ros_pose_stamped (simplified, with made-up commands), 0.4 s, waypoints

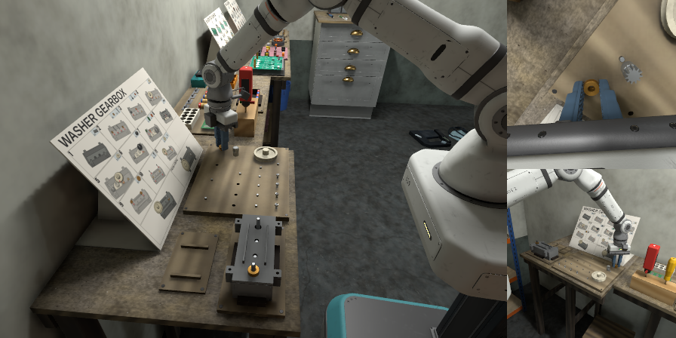R 665 -239 24, 0 0 -100, -76 65 0, 19. Base. Camera 429 581 517, 13 -81 -57, -99 -17 1
pose: {position: {x: 0.6648, y: -0.2386, z: 0.0236}, orientation: {x: 0.418, y: -0.909, z: -0.002, w: 0.000}}
gripper: {position: 0.0193}
base: {forward: 0.0000, left: 0.0000, turn_left: 0.000}

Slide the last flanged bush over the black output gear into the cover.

pose: {position: {x: 0.6325, y: -0.1709, z: 0.0503}, orientation: {x: 0.353, y: -0.936, z: -0.001, w: 0.001}}
gripper: {position: 0.0135}
base: {forward: 0.0002, left: 0.0000, turn_left: 0.000}
